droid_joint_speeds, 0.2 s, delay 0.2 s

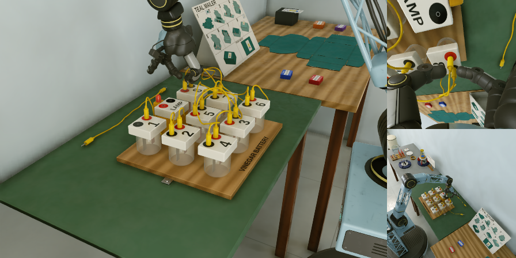R joints -7 23 -16 96 -8 65 16, 692 -120 139, -8 -22 -97, 94 -35 0, 17, tips 0 -21 158, 30 123 159, 0 19 160, -30 125 157. Torso joints 265. Base. Camera 215 894 598, 35 -80 -50, -92 -40 0

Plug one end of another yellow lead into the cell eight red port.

[0.00, 0.00, 0.00, 0.00, 0.00, 0.00, 0.00, 0.92, 0.000, 0.022, 0.004, 0.000, 0.000, 0.000, 0.000, -0.021, 0.000, 0.000, 0.000, 0.000, 0.000, 0.000, 0.000, 0.00]
